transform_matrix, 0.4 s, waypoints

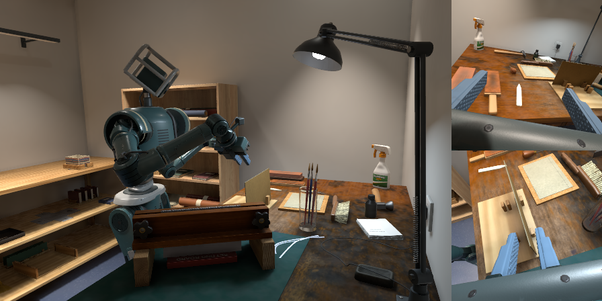R 512 -187 245, 25 68 -69, 95 -31 4, 26. L 294 446 218, 90 -43 -7, -43 -90 1, 110. Base. Camera 755 -1282 454, -27 95 -15, 96 27 -3
right matrix: 0.184 0.950 0.254 0.512 0.663 -0.311 0.681 -0.187 0.726 0.043 -0.686 0.245; gripper: 0.026
left matrix: 0.068 -0.432 0.899 0.294 -0.022 -0.902 -0.432 0.446 0.997 0.010 -0.071 0.218; gripper: 0.110
base: 0.000 0.000 0.000

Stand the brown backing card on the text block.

right matrix: 0.093 0.980 0.175 0.518 0.684 -0.191 0.704 -0.144 0.723 0.054 -0.688 0.245
left matrix: 0.068 -0.433 0.899 0.294 -0.022 -0.901 -0.432 0.446 0.997 0.010 -0.070 0.218
